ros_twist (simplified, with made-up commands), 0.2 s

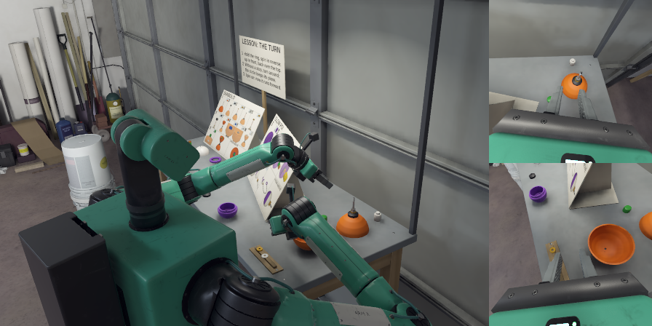R 527 76 113, 34 62 -71, 88 -48 0, 34. L 754 83 186, 61 -36 -71, -51 -86 0, 30. Base. Camera -292 -696 871, 60 68 -42, 73 -68 -7

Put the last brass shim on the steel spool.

right_twist: {linear: {x: -0.098, y: 0.178, z: -0.051}, angular: {x: 0.00, y: 0.00, z: 0.39}}
right_gripper: {position: 0.034}
left_twist: {linear: {x: -0.124, y: 0.178, z: 0.066}, angular: {x: 0.02, y: 0.00, z: -0.02}}
left_gripper: {position: 0.030}
cmd_vel: {linear: {x: 0.000, y: 0.000}, angular: {z: 0.00}}
